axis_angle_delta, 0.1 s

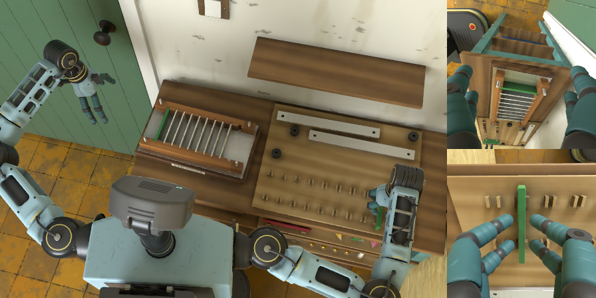R 259 -581 60, 0 -1 -100, 18 98 -1, 18, tips 19 -17 131, 19 17 131, -19 18 131, -19 -17 131. L 512 245 185, -1 -24 -97, 100 -1 0, 112, tips 19 66 131, 19 -66 131, -19 -66 131, -19 66 131. Base. Camera -209 -183 1409, 43 5 -90, 5 -100 -3

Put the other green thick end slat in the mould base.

right position: -0.1 0.0 -0.7; thumb: 0.0 0.1 0.0; index: 0.0 -0.1 0.0; middle: 0.0 -0.1 0.0; ring: 0.0 0.1 0.0
left position: 0.0 0.0 0.0
